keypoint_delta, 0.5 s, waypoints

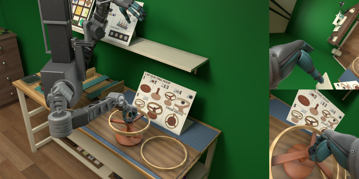R -7 950 1234, 0 100 -1, 79 0 61, 17, tips 14 24 124, 15 69 125, 7 44 63, -10 44 56. L 11 365 1304, 56 83 -1, -52 36 77, 96, tips 15 12 123, 21 -106 124, 4 -106 125, -13 -107 122. Base. Camera 1098, 1 51 86, 100 -3 0

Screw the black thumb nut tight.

R500501500507500530491500474t503520495i503481495m500500500r500500500 L500500500 B500500500
